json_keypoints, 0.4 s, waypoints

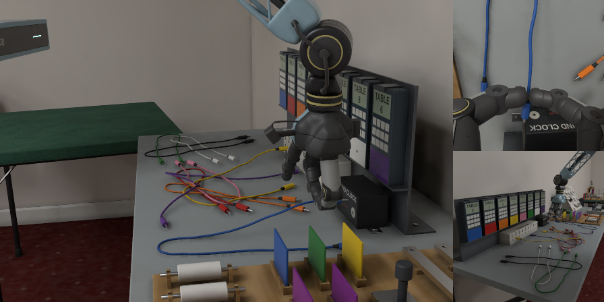R 827 -289 62, -1 11 -99, -19 98 11, 0, tips 0 -13 157, 30 114 165, 0 10 160, -30 114 165. Base. Camera 705 -1193 411, -5 96 -27, 100 4 -3
{"arm": {"points": [827.7, -302.0, 181.3, 828.5, -298.4, 61.0, 824.8, -278.9, 63.2], "thumb": [0.0, -12.9, 157.5], "index": [30.3, 114.3, 165.1], "middle": [0.0, 9.9, 159.9], "ring": [-30.3, 114.2, 165.3]}, "base": [0.0, 0.0, 0.000]}

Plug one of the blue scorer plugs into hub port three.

{"arm": {"points": [783.4, -167.1, 189.0, 786.2, -156.6, 69.1, 782.0, -137.3, 72.3], "thumb": [0.0, -10.2, 155.9], "index": [30.3, 114.0, 165.3], "middle": [0.0, 5.2, 157.2], "ring": [-30.3, 114.1, 165.4]}}
